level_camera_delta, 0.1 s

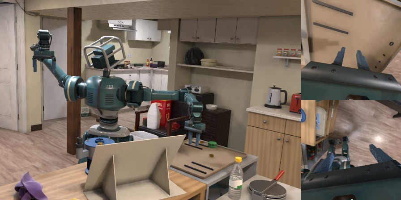R -627 185 1812, 0 100 0, -98 0 20, 110. L 276 542 1663, 0 100 -1, -76 0 65, 35. Base. Camera 652, 1 18 98, 100 -5 0

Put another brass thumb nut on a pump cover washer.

R500500500 L546510525500483500500
